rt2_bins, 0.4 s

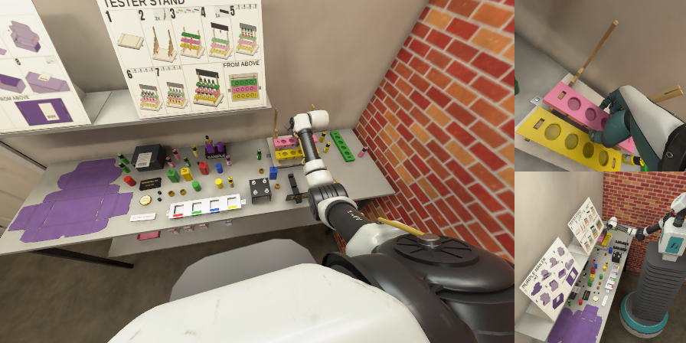R 614 -354 98, -1 0 -100, 100 -8 -1, 27, tips 15 17 124, 15 74 125, 7 45 63, -10 42 56, -22 42 51. Base. Head -14 55. Camera 62 -21 711, 55 -14 -82, -24 -97 0

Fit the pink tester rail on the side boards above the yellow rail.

0 128 128 128 128 128 128 157 126 107 131 126 148 131 128 128 130 129 129 129 128 128 128 128 128 128 128 128
